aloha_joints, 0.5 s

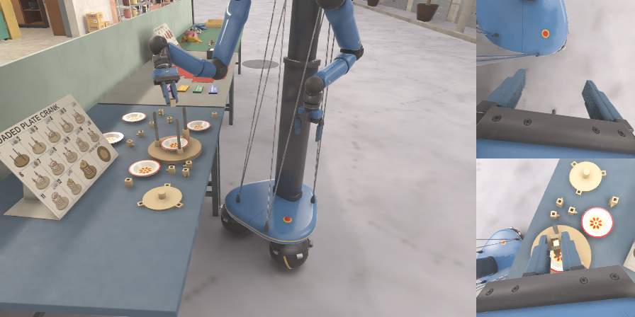R joints 6 19 104 36 -109 117, 562 -147 244, 20 53 -82, 95 -31 3, 22. L joints 1 -54 134 0 -80 -1, 115 216 62, 0 0 -100, 0 100 0, 94. Torso joints 717. Base. Camera 1274 859 681, -64 -58 -50, -68 73 1
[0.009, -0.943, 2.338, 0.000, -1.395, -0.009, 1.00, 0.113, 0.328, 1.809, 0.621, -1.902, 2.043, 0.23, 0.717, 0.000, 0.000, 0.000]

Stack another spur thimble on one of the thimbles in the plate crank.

[0.018, -0.942, 2.337, 0.001, -1.395, -0.017, 1.00, 0.030, 0.327, 1.742, 0.591, -1.797, 2.126, 0.17, 0.717, 0.000, 0.000, 0.000]
